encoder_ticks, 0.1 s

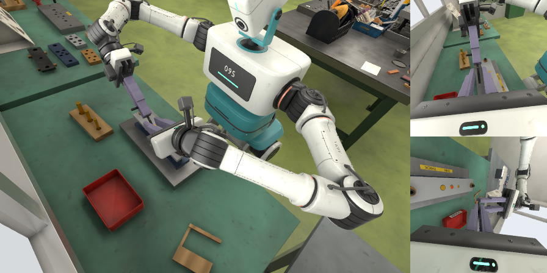R joints 106 53 -95 106 -35 50 -142, 440 -29 202, 0 87 -50, 0 50 87, 5. L joints 96 51 -85 107 -45 50 -45, 440 9 189, 0 -87 -50, -100 0 0, 23. Torso joints 223. Base. Camera 631 391 647, -48 -44 -76, -77 63 12
3257,2655,967,3252,1646,2619,433,5,3142,2625,1084,3261,1537,2619,1533,23,223,0,0,2048

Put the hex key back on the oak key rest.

3256,2655,967,3253,1646,2619,433,0,3142,2625,1084,3261,1537,2619,1533,0,223,0,0,2048
